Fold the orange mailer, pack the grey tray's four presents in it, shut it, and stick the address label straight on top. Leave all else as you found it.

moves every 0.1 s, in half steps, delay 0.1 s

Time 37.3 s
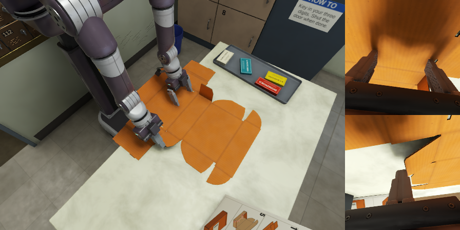C560 R488673309543583466562501579000e449558342 L512680375530592476561500579094e487560402

R493548491
R505536507
R512516517
R512494515
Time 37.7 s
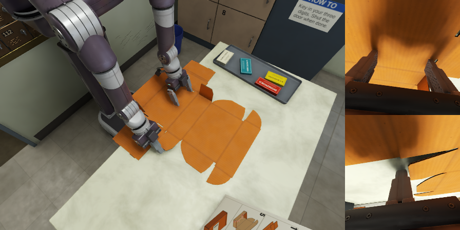C560 R488681309543583466562500579000e448566343 L512680375530592476561500579094e487560402

R508478511
R510466513
R513462518502498500500
R522464527511498492500
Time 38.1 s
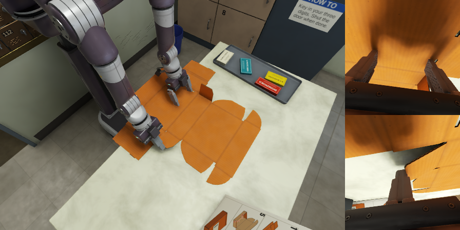C560 R489674311544583466561500579000e450559344 L512680375530592476561500579094e488560402

R529468536522500487500
R537474548527500488500
R542484555527498492500
R546490554523498493500
